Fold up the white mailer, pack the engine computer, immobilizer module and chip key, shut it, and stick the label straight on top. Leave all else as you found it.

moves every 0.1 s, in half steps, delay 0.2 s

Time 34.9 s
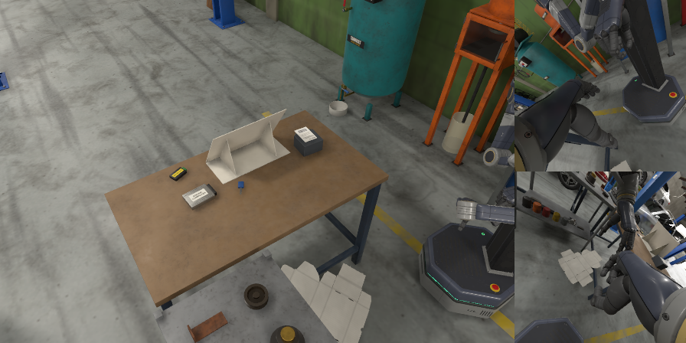C544 R748822508483599497403483484011t518529606i518565607m506544574r490540566l478539560e773812582 L706822502510598514442517420096t515512623i521394624m504394625r487393622l472398603e746758439

R444486566500500502500
R432482580
R430482582500500502500
R430482580500498502500
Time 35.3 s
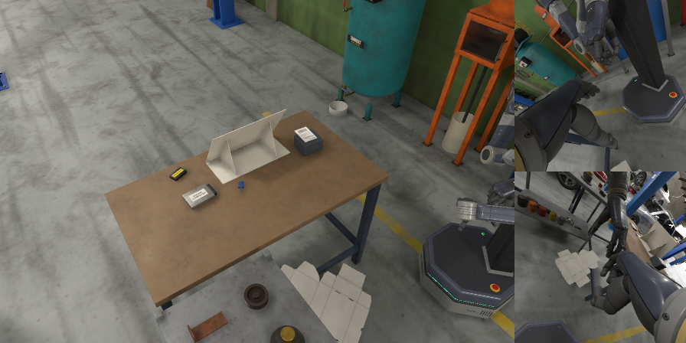C544 R738819519483598497403482484011t518529606i518565607m506544574r490540566l478539560e773815592 L706822502510598514442517420096t515512623i521394624m504394625r487393622l472397603e746758439

R432482578
R432482578500500504500
R430482580
R430482580
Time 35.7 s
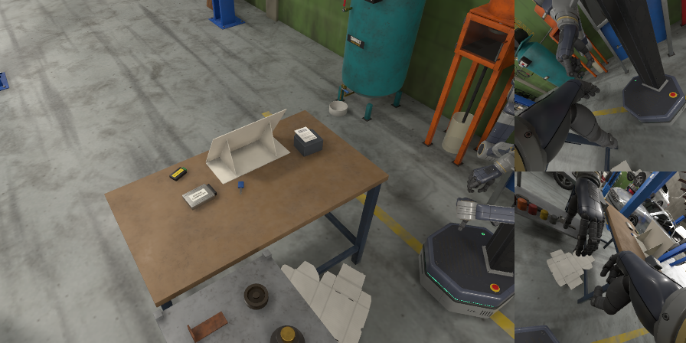C544 R723815536481598496403481483011t518529606i518565607m506544574r490540566l478539560e775818602 L706822502510598514442517420096t515512623i521394624m504394625r487393622l472397603e746758439

R430480580500500504500 L498502504498500502500t500490501i500508501m500505500r500504500l500504502
R432482580 L470518512492500513500t500482501i500516501m500513500r500512500l500510505
R432482580 L439534523485498526500t500483501i500515501m500513500r500512500l500510505
R430482580500500502500 L424542529482498532500t500486500i500513500m500513500r500511500l500511503e450502516
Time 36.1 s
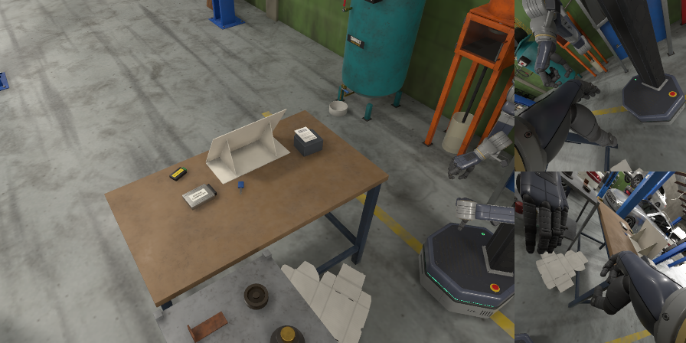C544 R707811554480598496404479483011t518529606i518565607m506544574r490540566l478539560e777819607 L703823503506599512442513420086t515502624i521404625m504400625r488399622l473403606e744759439

R430482580500498504500 L424542531480498532500t500494500i500512500m500512500r500512500l500511501
R434482581 L426542529480498532500t500495500i500505500m500512500r500512500l500506500
R439480583 L430544532482498534500t500495500i500504500m500505500r500505500l500503500
R451478591500500502500 L437546537482498534500t500500501i500501500m500499500r500505500e450506526
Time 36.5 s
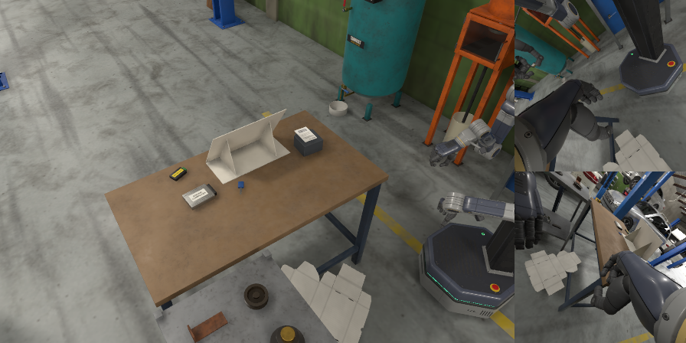C544 R691808571479598496404478482011t518529606i518565607m506544574r490540566l478539560e774819608 L685833508483599497443488419057t515490624i521419625m504417625r488415622l473417609e733760444

R464478598500500504500 L444548544482498534500t500490500i500507500m500502500e446504532
R483478603 L452550550480498534500t500498500i500501500e443506537
R499476605 L461552558480498534500t500489499i500505500m500504500e440510545
R515476605500500502500 L470554567482498534500t500503500i500498500m500501500
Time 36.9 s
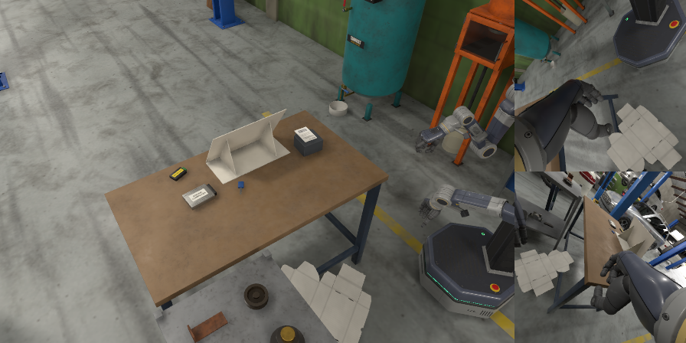C544 R683803592477597495404477482011t518529606i518565607m506544574r490540566l478539560e769818610 L671844517460590483450463422047t515483624i521423625m504420625r488420622l473418609e721761451

R526478604 L477556572482498532500
R532480603500498502500 L485556577482498532500i500497500
R532478603 L488558581482498534500
R532478603500500502500 L492560582482498534500
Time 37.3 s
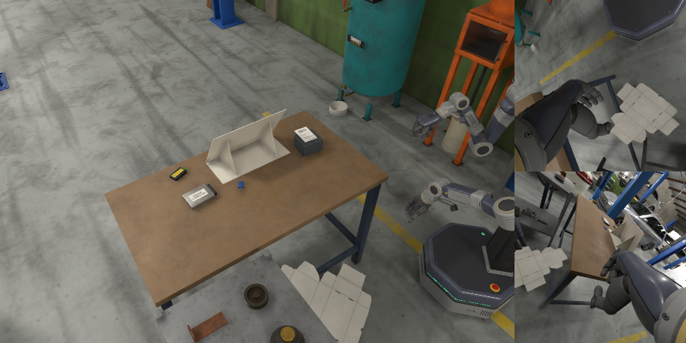C544 R687798615476597495405475482011t518529606i518565607m506544574r490540566l478539560e767817614 L664856531440575471463442428049t515485624i521421625m504421625r488420622l473418609e708768465

R531480594 L490560581482498534500
R519488559 L488560581482498532500
R508496521 L488562579480498532500
L489562577480498534500
